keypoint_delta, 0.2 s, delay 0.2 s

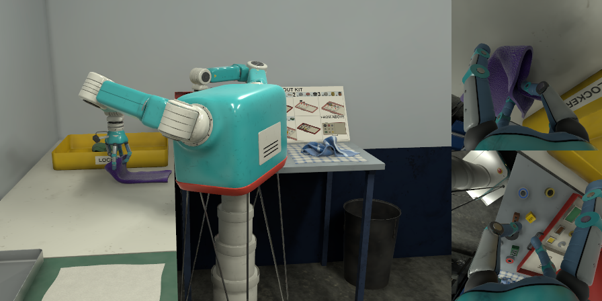R -103 413 1891, 0 100 -1, 20 1 98, 25, tips 0 -20 123, 96 0 108, 0 19 123, -96 0 109. L -413 504 1693, 0 100 -1, -100 0 -5, 3, tips 0 -3 120, 75 0 122, 0 -20 120, -85 0 117. Base. Camera 573, 0 26 97, 100 0 0

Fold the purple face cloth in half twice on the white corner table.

R500500500501500504500500496t500500500i500500500m500500500r500500500 L577486505504499500495499500t500478479i500500500m500534475r500500500 B500500500
